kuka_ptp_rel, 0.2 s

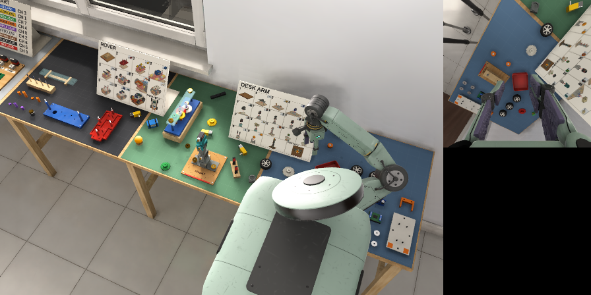R joints 48 109 -53 116 -58 115 -47, 557 73 304, 5 -7 -100, 80 60 0, 48. Torso joints 590. Base. Camera -449 -24 1669, 51 26 -82, 41 -91 -3

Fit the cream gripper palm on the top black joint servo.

PTP_REL {A1 0.64, A2 2.42, A3 -5.13, A4 -6.33, A5 -4.04, A6 -3.00, A7 -18.36}
